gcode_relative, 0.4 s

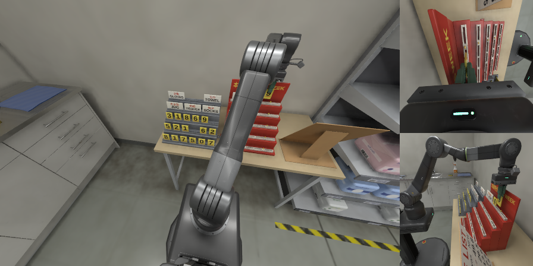R 666 -253 319, 0 0 -100, -100 -1 0, 4. Base. Camera -89 13 702, 67 12 -73, 18 -98 0

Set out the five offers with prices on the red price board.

G91 G1 X0.0 Y-0.2 Z-15.8 A0.0 B0.0 C0.0 S0.0
